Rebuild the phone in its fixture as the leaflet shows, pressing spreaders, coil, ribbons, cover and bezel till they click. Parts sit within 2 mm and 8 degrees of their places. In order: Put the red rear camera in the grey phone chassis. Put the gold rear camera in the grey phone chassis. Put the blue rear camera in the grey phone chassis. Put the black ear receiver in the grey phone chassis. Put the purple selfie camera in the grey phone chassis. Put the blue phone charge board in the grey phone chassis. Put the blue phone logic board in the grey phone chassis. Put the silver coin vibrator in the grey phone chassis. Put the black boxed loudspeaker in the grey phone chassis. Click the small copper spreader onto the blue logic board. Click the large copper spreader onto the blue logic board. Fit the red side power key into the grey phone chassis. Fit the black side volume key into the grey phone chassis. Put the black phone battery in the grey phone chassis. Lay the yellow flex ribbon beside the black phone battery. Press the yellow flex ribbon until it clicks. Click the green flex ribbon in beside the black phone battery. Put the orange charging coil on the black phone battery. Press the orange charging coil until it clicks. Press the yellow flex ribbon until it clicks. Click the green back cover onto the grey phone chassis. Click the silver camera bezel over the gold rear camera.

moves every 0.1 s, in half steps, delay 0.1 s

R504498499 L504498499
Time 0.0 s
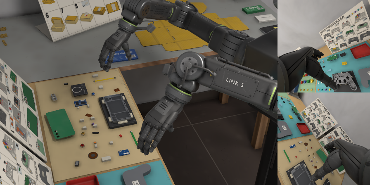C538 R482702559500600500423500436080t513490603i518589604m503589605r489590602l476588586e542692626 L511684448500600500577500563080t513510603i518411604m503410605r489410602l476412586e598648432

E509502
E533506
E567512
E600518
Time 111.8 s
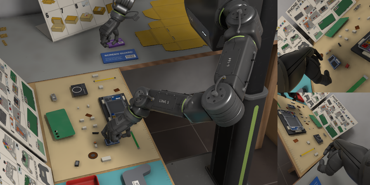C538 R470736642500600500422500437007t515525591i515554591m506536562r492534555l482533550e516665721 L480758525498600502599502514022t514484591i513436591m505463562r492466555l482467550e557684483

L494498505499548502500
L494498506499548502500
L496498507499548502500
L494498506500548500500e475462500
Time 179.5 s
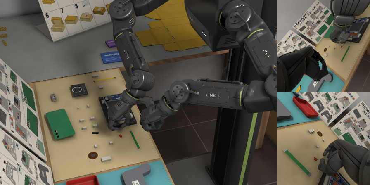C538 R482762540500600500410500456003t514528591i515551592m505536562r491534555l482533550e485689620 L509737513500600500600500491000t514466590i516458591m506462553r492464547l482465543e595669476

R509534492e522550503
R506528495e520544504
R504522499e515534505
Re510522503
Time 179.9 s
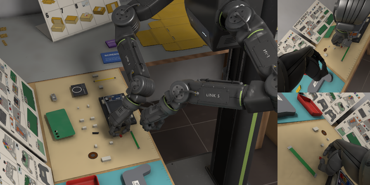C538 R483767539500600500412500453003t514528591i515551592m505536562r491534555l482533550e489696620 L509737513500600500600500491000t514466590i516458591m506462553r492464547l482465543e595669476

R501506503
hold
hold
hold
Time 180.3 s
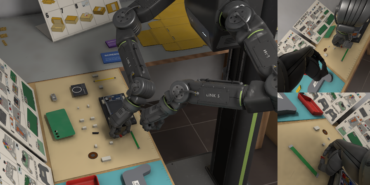C538 R483768539500600500412500453003t514528591i515551592m505536562r491534555l482533550e489698621 L509737513500600500600500491000t514466590i516458591m506462553r492464547l482465543e595669476

R501498503500498500500t500503500i500497500
Rt500506500i500495500
Ri500495500
Rt500504500i501495500
Rt500499499i500499499
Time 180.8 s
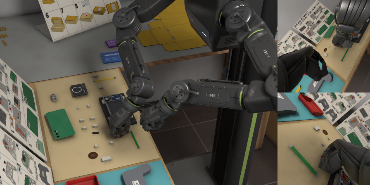C538 R483768539500600500412500452000t514532591i515547593m505536562r491534555l482533550e489697621 L509737513500600500600500491000t514466590i516458591m506462553r492464547l482465543e595669476

Rt500500498i500498498m500500499r500500499l501500499
R501498503m500500498r500500498
R501492503t500502499i500498499l500500498
R501484503e501504504
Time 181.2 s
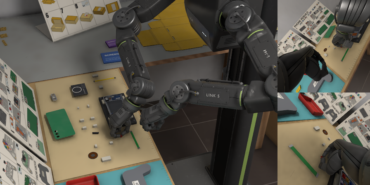C538 R483768539500600500412500452000t514531590i516546591m505536560r492534554l482533549e489697621 L509737513500600500600500491000t514466590i516458591m506462553r492464547l482465543e595669476

R499480502m500500499r500500499l500500499e500504506
R501480503t501502500e501508509
R499484502e501506504
hold
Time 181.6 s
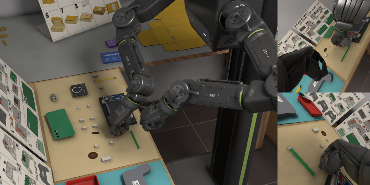C538 R483765539500600500412500452000t515531591i516546592m505536559r492534553l482533548e489698622 L509737513500600500600500491000t514466590i516458591m506462553r492464547l482465543e595669476

R501496503
hold
hold
hold
R501484503e501504503
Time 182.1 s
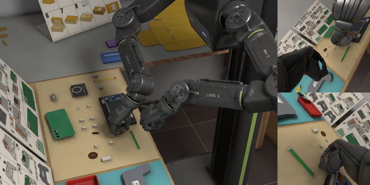C538 R483765539500600500412500452000t515531591i516546592m505536559r492534553l482533548e489698623 L509737513500600500600500491000t514466590i516458591m506462553r492464547l482465543e595669476

R502470507
R503462530504502501500
R503464558510502503500e471472531
R504474589517502505500e459446537
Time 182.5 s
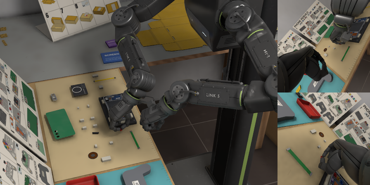C538 R483760543499600502412500453000t515531591i516546592m505536559r492534553l482533548e487697626 L509737513500600500600500491000t514466590i516458591m506462553r492464547l482465543e595669476

R505484611521504507500e453426536
R507492624525504508500e454412532
R507498630525504508500e462404522
R507498630527504506500e469400513
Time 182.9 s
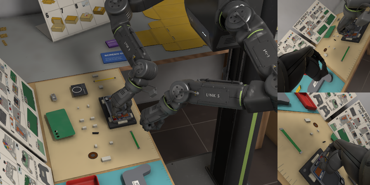C538 R484758561495599513411501454000t515531591i516546592m505536559r492534553l482533548e479684632 L509737513500600500600500491000t514466590i516458591m506462553r492464547l482465543e595669476

R505500625525506506500e477406505
R505504606522506505500e487430500
R504506581518504503500e495454496
R503510551e499480496
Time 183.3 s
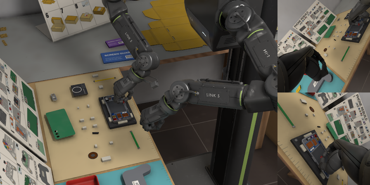C538 R485758579492597525410503457000t515531591i516546592m505536559r492534553l482533548e476672633 L509737513500600500600500491000t514466590i516458591m506462553r492464547l482465543e595669476

R502512526e499492496
R503514511
R503514505
hold
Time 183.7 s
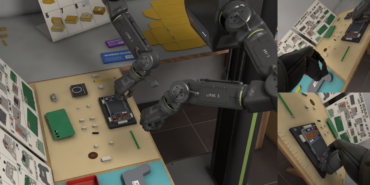C538 R485761582492596527410504457000t515531591i516546592m505536559r492534553l482533548e476672632 L509737513500600500600500491000t514466590i516458591m506462553r492464547l482465543e595669476

R501504503t500503498i500498500
hold
hold
R499504502495500496500
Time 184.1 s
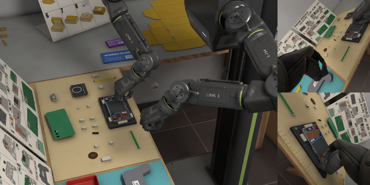C538 R485761583492596528410505457000t515532590i515547593m505536559r492534553l482533548e476672632 L509737513500600500600500491000t514466590i516458591m506462553r492464547l482465543e595669476

R499506502489502495500
R499506504487502494500
hold
R503500505
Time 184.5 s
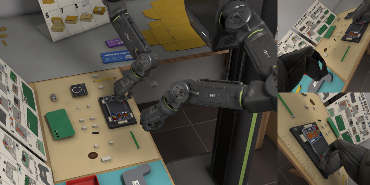C538 R484762582495597522410505458000t515532590i515547593m505536559r492534553l482533548e476673635 L509737513500600500600500491000t514466590i516458591m506462553r492464547l482465543e595669476

R506500502
R506500502500504500500
R505500504498508499500
R503500505485512493500
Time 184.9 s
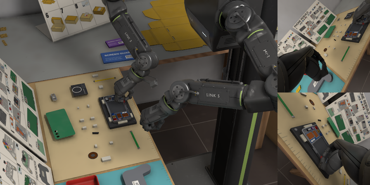C538 R485762582496597522409505459000t515532590i515547593m505536559r492534553l482533548e476674635 L509737513500600500600500491000t514466590i516458591m506462553r492464547l482465543e595669476

R503500505473516487500
R500500506465518485500e493510556
R500500506465522485500t500501500i501497498
R501500504468524488500
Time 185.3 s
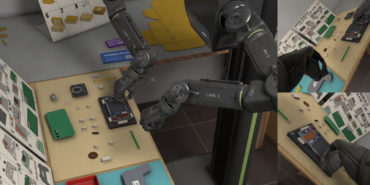C538 R485763582504600506406506467000t515532590i515547593m505536559r492534553l482533548e475675643 L509737513500600500600500491000t514466590i516458591m506462553r492464547l482465543e595669476

R501500504472524489500
R501500504475528492500
R503500505475528494500
R502502507478516495500
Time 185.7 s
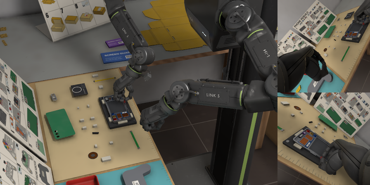C538 R485763582509599490402507481000t514531591i516546592m505536559r492534553l482533548e475679650 L509737513500600500600500491000t514466590i516458591m506462553r492464547l482465543e595669476

R501500504480500496500
R501500504481486494500
R501500504481476494500e500490540
R499500504482474498500
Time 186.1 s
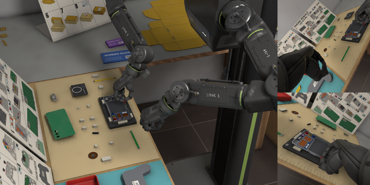C538 R486763582513597479403508477000t514531591i516546592m505536559r492534553l482533548e475680656 L509737513500600500600500491000t514466590i516458591m506462553r492464547l482465543e595669476

R499500504484478503500e506508542
R501500504486494506500e513532540
R503498505487510508500
R503500505492522506500
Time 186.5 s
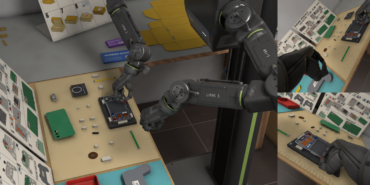C538 R485763582512595472405504470000t514531591i516546592m505536559r492534553l482533548e477683662 L509737513500600500600500491000t514466590i516458591m506462553r492464547l482465543e595669476

R503500503496524505500
R504502501507514504500
R502502501515500505500
R500502500519494506500
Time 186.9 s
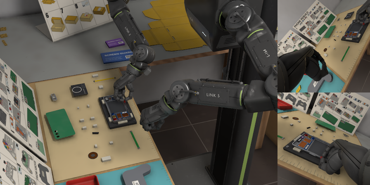C538 R485763582507596473402501479000t514531591i516546592m505536559r492534553l482533548e477686661 L509737513500600500600500491000t514466590i516458591m506462553r492464547l482465543e595669476

R500500500521494507500
R502498501515498505500
hold
hold
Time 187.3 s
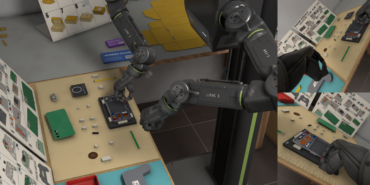C538 R485763582505598482403501477000t514531591i516546592m505536559r492534553l482533548e477685657 L509737513500600500600500491000t514466590i516458591m506462553r492464547l482465543e595669476

hold
hold
Ri500499499
Rt500501500i500499500
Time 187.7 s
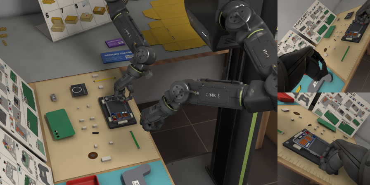C538 R485763582505598482403501477000t514531591i516546592m505536559r492534553l482533548e477685656 L509737513500600500600500491000t514466590i516458591m506462553r492464547l482465543e595669476

Rt500499500i500501500
Rt500498500i500502500
hold
Rt500499500i499503500m500500501r500500501l500500501
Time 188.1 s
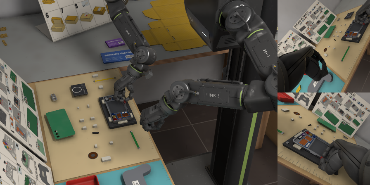C538 R485763582505598482403501477000t514529591i516548592m505536559r492534553l482533548e477685656 L509737513500600500600500491000t514466590i516458591m506462553r492464547l482465543e595669476

R501494503i499502500m500500502r500500502
R501486503502500501500l500500501
R501476503508500502500m500500502l500500501
R500468506519500506500r500500501e491470474
R501466509525500508500l501500501e491466462
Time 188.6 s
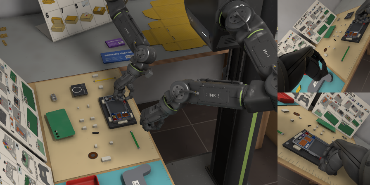C538 R485761583504599485403501477001t514529591i515550592m505536562r492534555l482533549e476683655 L509737513500600500600500491000t514466590i516458591m506462553r492464547l482465543e595669476

R501468509527500508500e488446446
R502478507521500507500e490446446
R501486504513500504500
hold
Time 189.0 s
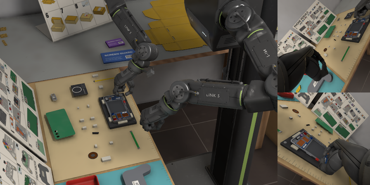C538 R485756584500600498403499477001t514529591i515550592m505536562r492534555l482533550e474675647 L509737513500600500600500491000t514466590i516458591m506462553r492464547l482465543e595669476

hold
hold
hold
R497494516500496500500 L491504510500508500500
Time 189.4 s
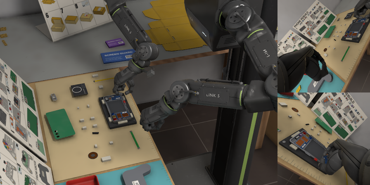C538 R485756584499600500403499477001t514529591i515550592m505536562r492534555l482533550e474674647 L509737513500600500600500491000t514466590i516458591m506462553r492464547l482465543e595669476

R491488535500492500500 L478510516500520500500t501494496i501505496m500500502r500501501l500500501
R485478562500486500500e495464570 L463516526500532500500t500501499i499497499m500501506r500502505l500501503
R479470588500482500500e498448600 L451518535500542500500t500505500i499492500l500502504
R475462607500476500500 L444522539500546500500t500506501i499492501l501502505
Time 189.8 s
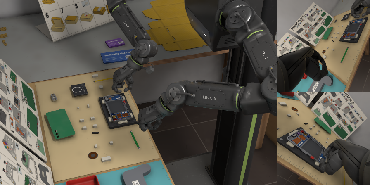C538 R483754590499600500404499472001t514529591i515550592m505536562r492534555l482533550e474670656 L505739515500600500598500479000t514467589i516456590m506463557r492466550l481466545e589673476

R474458622501474498500e530452666 L441522542500548500500m500500502r500500502
R475458628501472498500e560474697 L439524542499550502500m500500502r500500502e420532507
R473458632501472498500e592490715 L439524542499550502500m499500503l500500501
R471458631500472500500e621498710 L440524538499550502500r500500502l500500501
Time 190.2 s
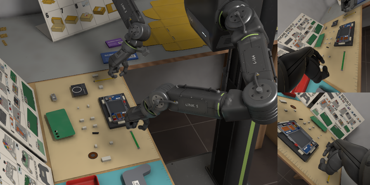C538 R478747610500600500409500458001t514529591i515550592m505536562r492534555l482533550e481664686 L495743521500600500588500453002t514472591i515450591m506464560r492466553l482467549e577679477

R472456630500472500500e643504685 L440524538499550502500m500500502
R473456621499474502500e654510657 L442524538499550502500r500500502
R474460611499476502500e648512622 L442522538499550502500
R478468592499480502500 L440522538499550502500
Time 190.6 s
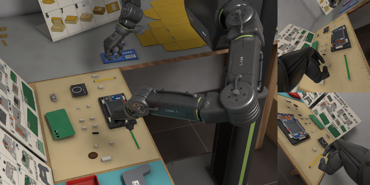C538 R474740630500600500417500444001t514529591i515550592m505536562r492534555l482533550e505665715 L485747528500600500571500430003t514472591i515449591m505464562r492466555l482467550e563683481

R480476569499484502500 L440524538499550502500
R489486541 L438526537500550500500
L438528537500550500500
L438526537499548502500
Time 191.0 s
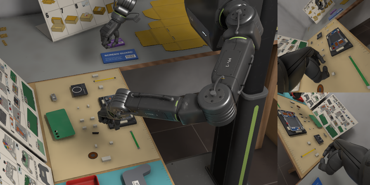C538 R470737641500600499422499437001t514529591i515550592m505536562r492534555l482533550e516665721 L474752534500600500549500413003t514472591i515449591m505464562r492466556l482467550e548689488

R501498503 L439526540499548502500
L441524540499550502500
L444524539499548502500
L457528531499538502500
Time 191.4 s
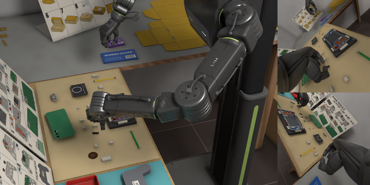C538 R470737642500600500422499437001t514529591i515550592m505536562r492534555l482533550e516665722 L463756540500600500522500402003t514472591i515449591m505464562r492466556l482467550e533693501

L473532519499524502500
L487526508
L497514501
hold
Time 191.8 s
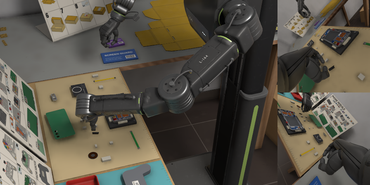C538 R470737642500600500422499437001t514529591i515550592m505536562r492534555l482533550e516665722 L458761543500600500508500400003t514472591i515449591m505464562r492466556l482467550e527695509

hold
L503500499
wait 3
R503498497 L503498497
hold
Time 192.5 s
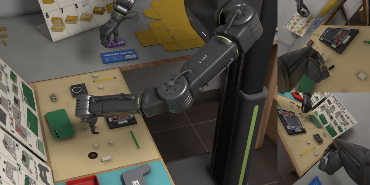C538 R470737642500600500422499437001t514529591i515550592m505536562r492534555l482533550e516665722 L458761543499600500508500400003t514472591i515449591m505464562r492466556l482467550e528695509

hold
hold
hold
L509510499500502500500
L513520500
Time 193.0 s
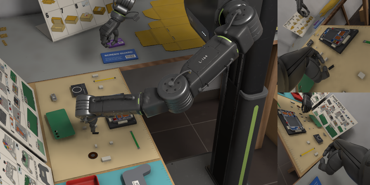C538 R470737642500600500422499437001t514529591i515550592m505536562r492534555l482533550e516665721 L458761543499600500508500400003t514472591i515449591m505464562r492466556l482467550e528696509

L516530501
L516532501
L513528500
L508522500
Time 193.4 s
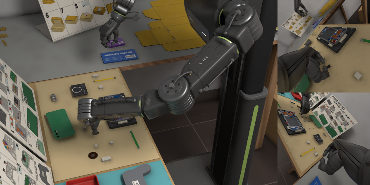C538 R470737642500600500422499437001t514529591i515550592m505536562r492534555l482533550e516665721 L460766543500600500507500400003t514472591i515449591m505464562r492466556l482467550e529698510

hold
hold
L503500499
hold
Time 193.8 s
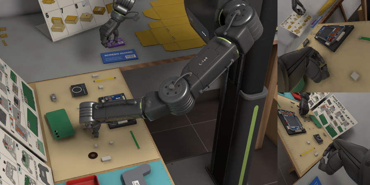C538 R470737642500600500422499437001t514529591i515550592m505536562r492534555l482533550e516665721 L461769543500600500507500400003t514472591i515449591m505464562r492466556l482467550e529699510

Lt500495500i500505500
hold
Li500505500
Lt500499500i500503500
Lt500500499i500501499m500500499r500500499l500500499
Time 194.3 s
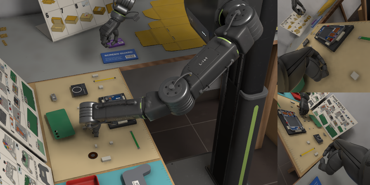C538 R470737642500600500422499437001t514529591i515550592m505536562r492534555l482533550e516665721 L461769543500600500507500400000t514469591i515453592m506464562r492466556l482467550e529699510

Lm500500498r500500498
L503496499t501498499i501502499l500500498
L503490499m500500498r500500498
L503484499
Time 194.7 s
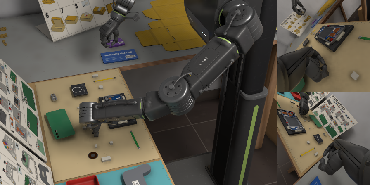C538 R470737642500600500422499437001t514529591i515550592m505536562r492534555l482533550e516665721 L461768543500600500507500400000t515469591i516454592m506464560r492466554l482467548e529699510

L503480499t500498499i500502499e497486491
L504482499
L504488499
hold
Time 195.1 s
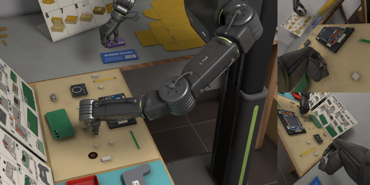C538 R470737642500600500422499437001t514529591i515550592m505536562r492534555l482533550e516666721 L461766543499600500507500400000t514469591i516454592m506464560r492466553l482467548e529697508

hold
hold
L504482501
L505468506500498500500
L513462512497486501500
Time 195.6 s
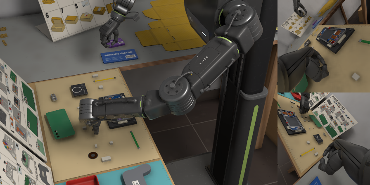C538 R470737642500600500422499437001t514529591i515550592m505536562r492534555l482533550e516666721 L461764543499600500507500400000t514469591i516454592m506464560r492466553l482467548e529696507

L521466521496474501500
L527478527495462503500
L528486532495456503500
L528494532495454503500
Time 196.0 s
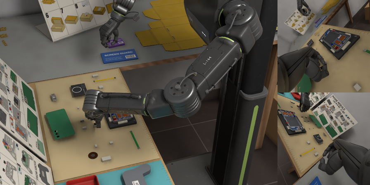C538 R470737642500600500422499437001t514529591i515550592m505536562r492534555l482533550e516666721 L464759547499600497522497403000t514469591i516454592m506464560r492466553l482467548e535694500

L528496532495452503500
L528498530496452505500
L528498532496452505500
L530498532496452505500
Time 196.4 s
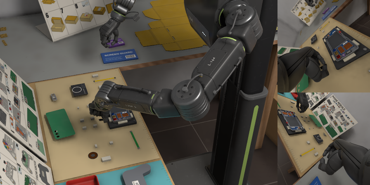C538 R470737642500600500422499437001t514529591i515550592m505536562r492534555l482533550e516666721 L468759551498600492548494412000t514469591i516454592m506464560r492466553l482467548e539692496

L530498532495452503500
L528500532495452503500
L528500532494452505500
L525500533494452505500e507528513
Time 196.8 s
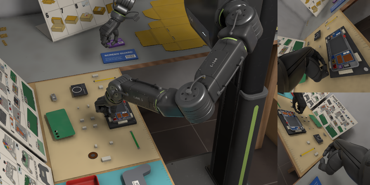C538 R470737642500600500422499437001t514529591i515550592m505536562r492534555l482533550e516666721 L473759557499599489570493429000t514469591i516454592m506464560r492466553l482467548e541695495

L525498533494452505500
L525498533494452505500
L527498534494450505500
L527498536494450505500
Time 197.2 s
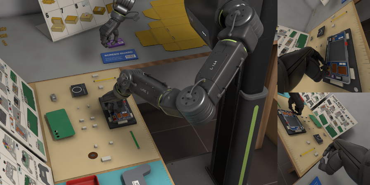C538 R470737642500600500422499437001t514529591i515550592m505536562r492534555l482533550e516665721 L477759562501599485587492451000t514469591i516454592m506464560r492466553l482467548e541700499

L527498534492452504500
L527500534492452504500
L527498536492452504500e469518545
L526498537495454503500e413440538
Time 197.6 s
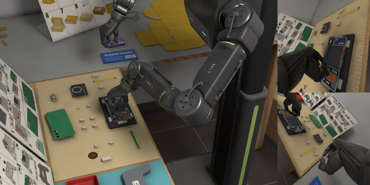C538 R470737642500600500422499437001t514529591i515550592m505536562r492534555l482533550e516665721 L481759568503598482597493477000t514469591i516454592m506464560r492466553l482467548e540707506

L525498535495456503500e364362546
L523500526493456502500e348322572
L522504515491456501500e368332601
L518506503491464501500e410378593
